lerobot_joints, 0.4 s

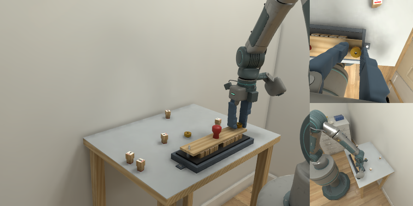R joints 41 26 116 0 38 157, 389 -317 62, 0 0 -100, -32 -95 0, 35. Torso joints 109. Camera -35 643 494, 63 -70 -34, -74 -67 2
{"j1.pos": 41.4, "j2.pos": 26.0, "j3.pos": 116.0, "j4.pos": -0.1, "j5.pos": 37.7, "j6.pos": 157.3, "grip.pos": 39, "t1.pos": 109.4}

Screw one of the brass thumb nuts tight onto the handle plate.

{"j1.pos": 41.2, "j2.pos": 26.8, "j3.pos": 114.4, "j4.pos": -0.1, "j5.pos": 38.6, "j6.pos": 125.9, "grip.pos": 39, "t1.pos": 109.4}
